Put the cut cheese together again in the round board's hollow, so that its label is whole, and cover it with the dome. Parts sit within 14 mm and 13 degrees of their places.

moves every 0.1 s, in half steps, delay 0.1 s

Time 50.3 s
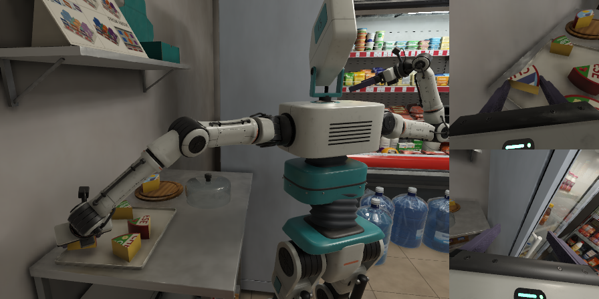C514 R653505576442536573572481567128e719551527 L386615431454561564581501558079e473531416

L501528498501500498510e512538483
Re499502497 L501514498e508522490
L500506500
hold
hold
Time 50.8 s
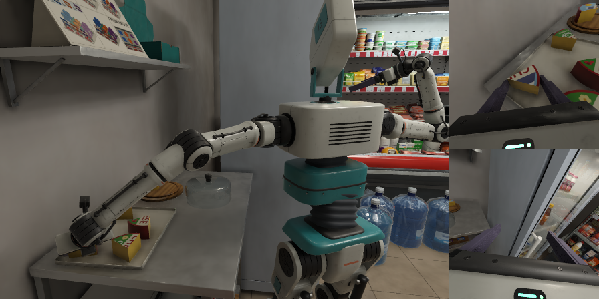C514 R653505577442536573572481567128e719551528 L386621430454561564581500558090e475540414

hold
hold
hold
L500478500
L500454500
L503438499e501442503
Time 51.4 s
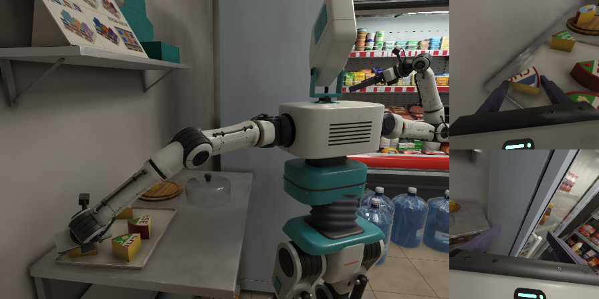C514 R653505576442536573572481567128e719551528 L386617430454562564581500558089e475538414

L500434500500498500500e501434509
L499446504500486500500e512426502
L498462506502474501488e525426496
L498476506501466503500
L498488506499464502500
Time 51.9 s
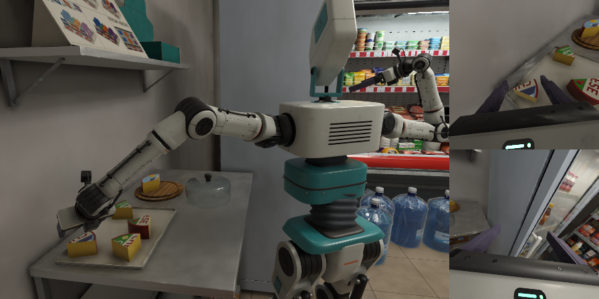C514 R653505577442536573572481566128e719551528 L386604431448562559575500567089e478519414

L498494506500464500500
L498496506502464501500
L501500504500464500500
L501502503500464500500
L501502503500464500500
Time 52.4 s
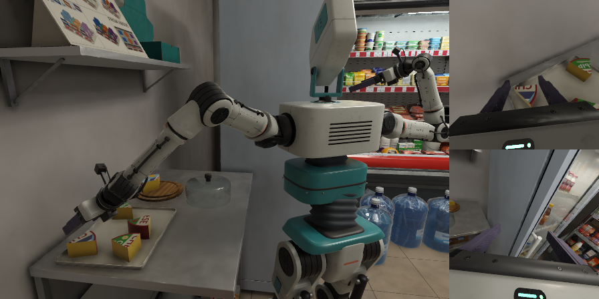C514 R653505577442536573572481566128e719551528 L385602432430561537547501588077e488510409

L503504503501464498500
L503504503501464498500e549592451
L504506501500464500500
L502504501498464499500
L504504501498464499500
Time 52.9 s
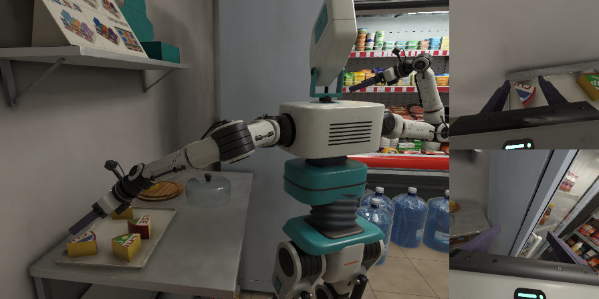C514 R653505577442536573572481567128e719551528 L386603434422561509511500599077e501530397

L504504501500462500500
L504504501500462500500
L506506502500464500500
L508506503500464500500
L508504503500462500500
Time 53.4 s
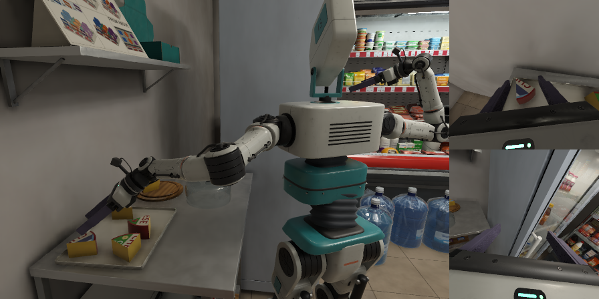C514 R653505577442536573572481567128e719551528 L388604434423561482477500597077e496545399

L508504503498462499500
L508504503499464497500
L507504505501464498500
L509504503500462500500e444496544
L511504506500464500500e446486545
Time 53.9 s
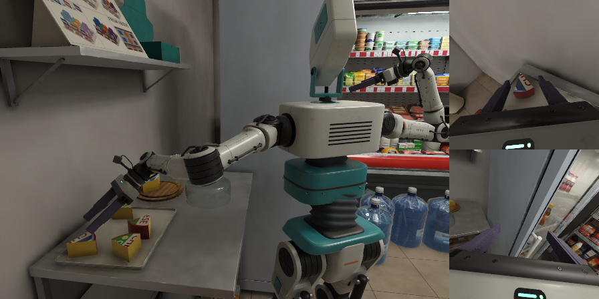C514 R653505576442536573572481567128e719551528 L390605435434562457445500583077e483548407

L511504506500464500500e447484549
L511504504500464500500e451486551
L511504506500464500500e455482550
L511504506501466498500
L509502505499472497500
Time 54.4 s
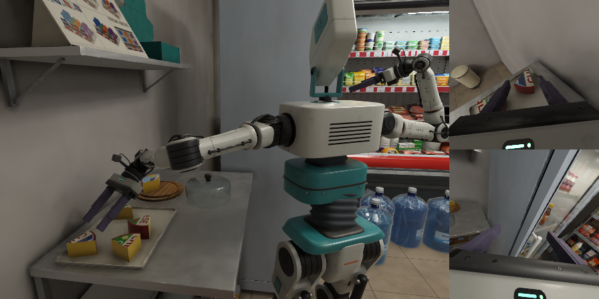C514 R653505576442536573572481567128e719552528 L392606437451562439422500562077e470544421

L507502505500480500500
L504502501500490500500
hold
L500500500500500500500
hold
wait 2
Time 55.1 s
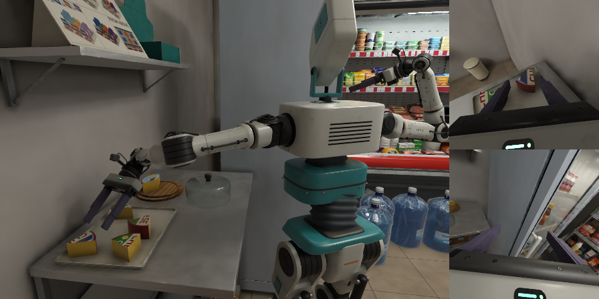C514 R653505577442536573572481567128e719551528 L394606438461562431413500549077e465543428

hold
L494516487500500500496
L487534476
L485544476
L489546483
L494542492500500500496
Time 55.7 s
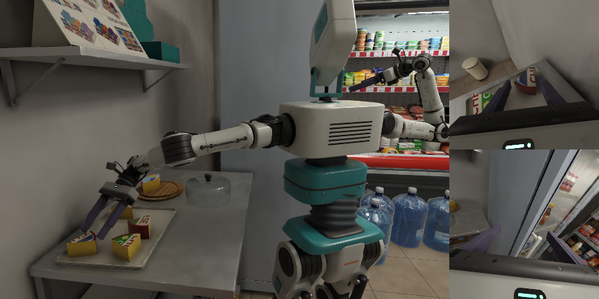C514 R653505576442536573572481567128e719551528 L391614433462561431413500549073e464543428

L498536495
L498522499
hold
hold
L502500501500500500496
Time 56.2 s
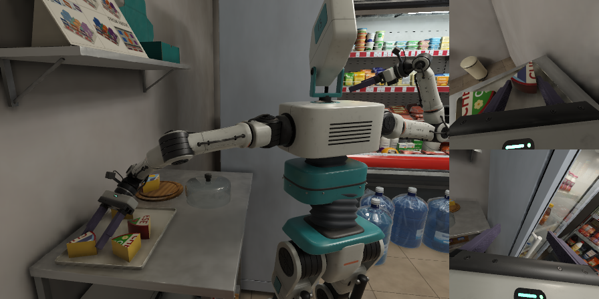C514 R653505577442536573572481567128e719551528 L391620432462561431413500549069e462543432

hold
L500500500500500500496
hold
L500500500500500500496
hold
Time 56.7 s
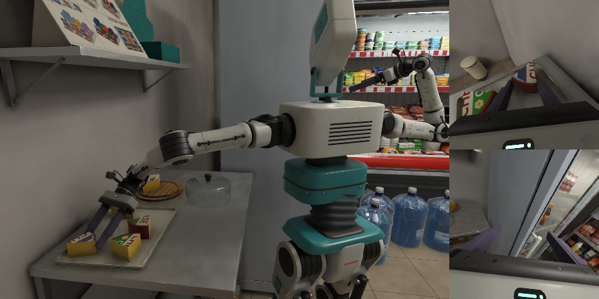C514 R653505577442536573572481567128e719551528 L391620432462561431413500549061e462543432

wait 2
L500472500
L499440502
L501414504500504500500
L500402513500510500500
L501424528499520502500
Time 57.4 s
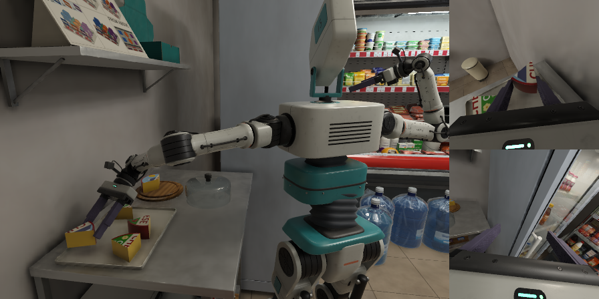C514 R653505576442536573572481566128e719551528 L391609433461562432413500550061e465542427

L500456542497532501500
L500482549497538501500
L501494551500538500500
L501500551500538500500
L501502553500538500500e518500479
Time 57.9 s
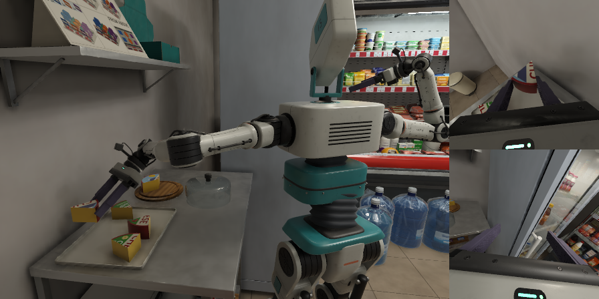C514 R653505577442536573572481566128e719551528 L391598444443561446431500573061e470541419

L503502552500538500500e517502481
L505502553500538500500e517500483
L503502552500538500500e520500479
L502502554500538500500
L504502554500538500500
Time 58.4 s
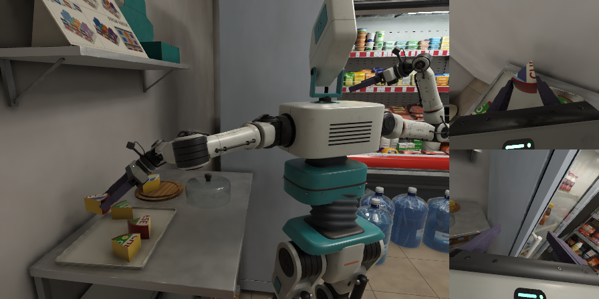C514 R653505577442536573572481567128e719551528 L392598459427561470462501593061e475541414

L507502553500538500500
L506500555502538501500
L507500553502538501500
L508502556500540500500
L509502554500538500500
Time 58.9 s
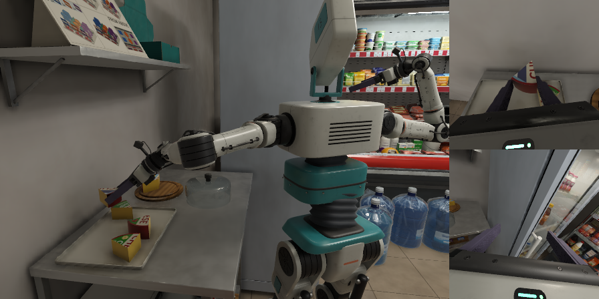C514 R653505577442536573572481567128e719551528 L393599472421561495494500600061e479539410

L509500554500538500500e510498489
L509500554500538500500
L509500552500538500500
L511502553500538500500
L511502553502538501500
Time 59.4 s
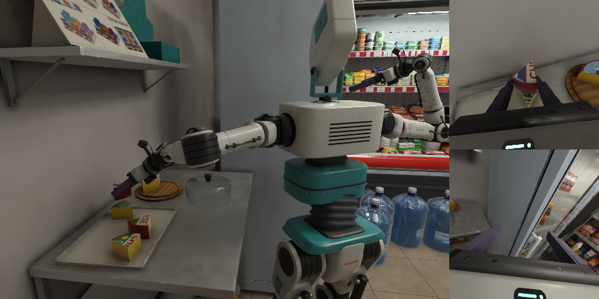C514 R653505577442536573572481567128e719551528 L396599489426562526534501594061e482537408

L512500555502538501500
L513500553500538500500
L514500551500538500500
L513500549500538500500
L513502547500536500500
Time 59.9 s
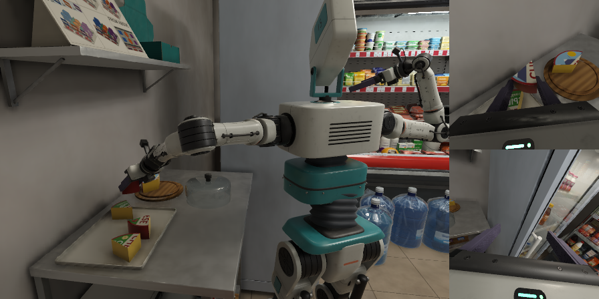C514 R653505577442536573572481567128e719551528 L400600503440562551566500576061e479529411

L512502538500528500500
L506498525500520500500
L504498520502516501500
L505500521502516501500
L507500523500516500500
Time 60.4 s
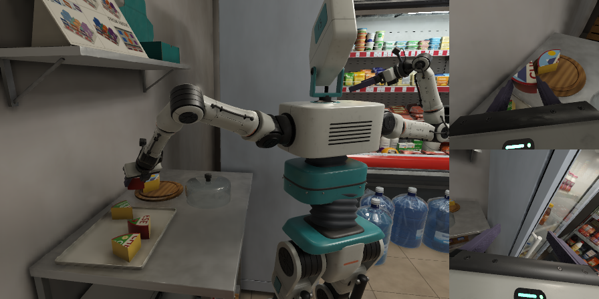C514 R653505577442536573572481566128e719551528 L402600513455562565582500557061e471511426

L510500533499524502500
L515502543499534502500
L518504546500538500500
L517504548501538498500
L516502546500536500500
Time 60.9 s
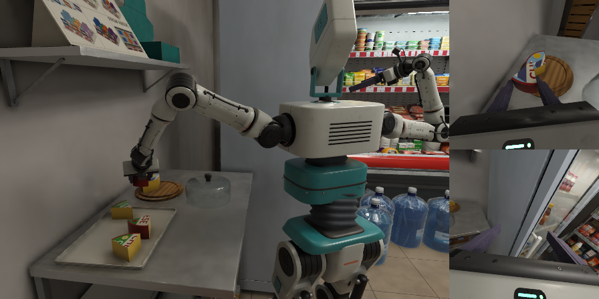C514 R653505577442536573572481566128e719551528 L405600521470561573593501537061e466504443

L515502541500534500500
L513500534500528500500
L510500525500522500500
L505498515502512501500
hold
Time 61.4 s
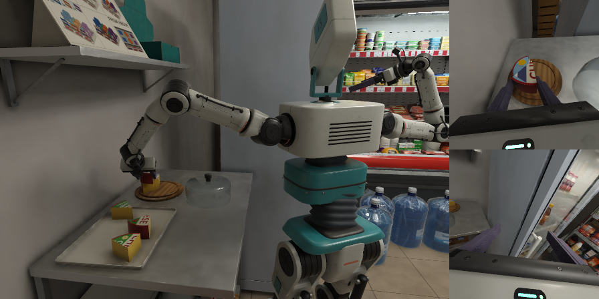C514 R653505577442536573572481567128e719551528 L409601533496562578600500504061e460509453

hold
L500498500500500500500
hold
hold
hold
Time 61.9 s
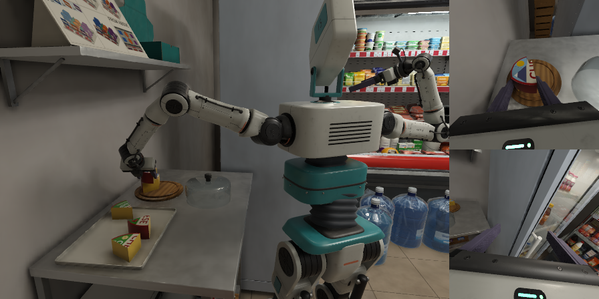C514 R653505577442536573572481567128e719551528 L409601534498562579600500503061e460510453

L499516502
L501536503
L501550503e487534508
L501550503e485536514
L501540504
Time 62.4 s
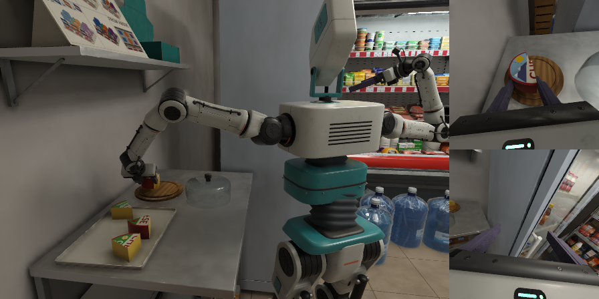C514 R653505576442536573572481567128e719551528 L410609534498562579600500503061e458515454

L498526506
L499516508
L498512512e494512511
L499510508e495508513
L501512503500502500510e497508508
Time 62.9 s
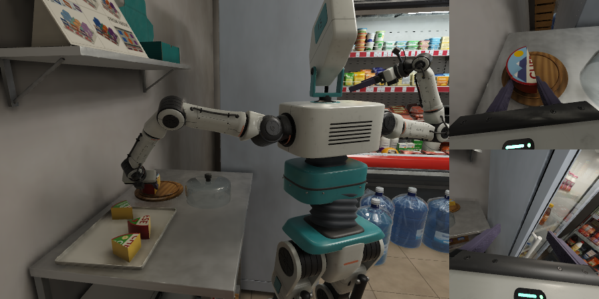C514 R653505576442536573572481567128e719551528 L409616537498562579600500503061e456521455

L500506500500502500507
L500502500
hold
hold
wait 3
L498480495
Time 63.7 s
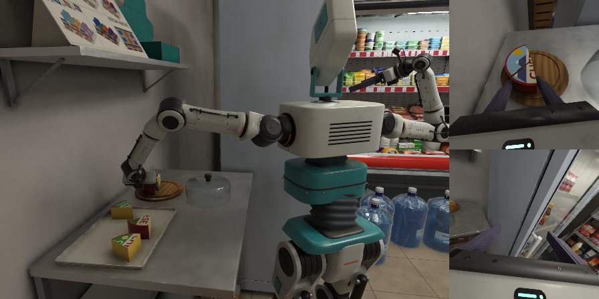C514 R653505577442536573572481567128e719551528 L409617537498562579600500502068e456522456

L496456488
L493438485
L491438482500498500500
L490452480498486499500
L491470476494472500516
